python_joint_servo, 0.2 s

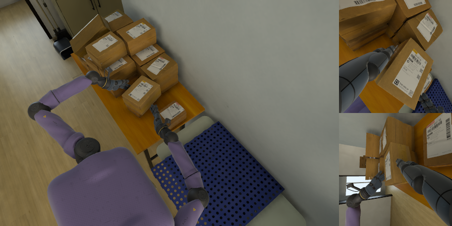R joints 84 -13 -82 72 106 -17 90, 432 327 225, -52 82 26, 59 56 -59, 26, tips 52 88 63, 26 129 85, 7 129 85. L joints 86 114 -72 112 119 -53 87, 437 505 214, 46 -80 -39, -37 -57 73, 26, tips 52 -88 63, 26 -129 85, 7 -129 85. Torso joints 200. Camera 232 -241 1198, 27 43 -86, 81 -58 -4
right.servo_j([1.458, -0.225, -1.438, 1.261, 1.852, -0.302, 1.579])
right.gripper.move(0.026)
right.move_thumb(0.052, 0.088, 0.063)
right.move_index(0.026, 0.129, 0.085)
right.move_middle(0.007, 0.129, 0.085)
left.servo_j([1.493, 1.986, -1.255, 1.953, 2.082, -0.924, 1.517])
left.gripper.move(0.026)
left.move_thumb(0.052, -0.088, 0.063)
left.move_index(0.026, -0.129, 0.085)
left.move_middle(0.007, -0.129, 0.085)
torso.move(0.200)

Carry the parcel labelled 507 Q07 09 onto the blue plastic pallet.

right.servo_j([1.457, -0.225, -1.437, 1.259, 1.852, -0.304, 1.579])
right.move_thumb(0.051, 0.088, 0.064)
left.servo_j([1.500, 2.004, -1.251, 1.967, 2.092, -0.920, 1.513])
left.gripper.move(0.025)
left.move_index(0.026, -0.129, 0.084)
